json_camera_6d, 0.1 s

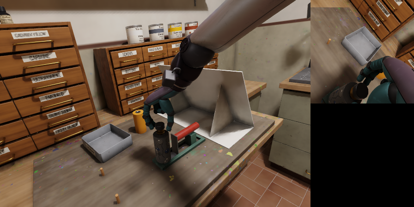R 15 67 468, 13 92 37, -86 -8 50, 39, tips 15 20 124, 24 74 125, 6 74 125, -10 40 66, -21 39 60. Base. Camera 1266, -11 -92 -38
{"arm": {"position": [0.015, 0.067, 0.468], "rotation": [-0.493, 0.386, -0.780, -0.861, -0.084, 0.502], "gripper": 0.039, "thumb": [0.015, 0.020, 0.124], "index": [0.024, 0.074, 0.125], "middle": [0.006, 0.074, 0.125], "ring": [-0.010, 0.040, 0.066], "little": [-0.021, 0.039, 0.060]}, "base": [0.000, 0.000, 0.000]}

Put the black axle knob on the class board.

{"arm": {"position": [0.015, 0.066, 0.467], "rotation": [-0.723, 0.343, -0.600, -0.680, -0.200, 0.705], "gripper": 0.039, "thumb": [0.015, 0.019, 0.124], "index": [0.024, 0.073, 0.125], "middle": [0.006, 0.074, 0.125], "ring": [-0.010, 0.040, 0.066], "little": [-0.021, 0.039, 0.060]}, "base": [0.000, 0.000, 0.000]}
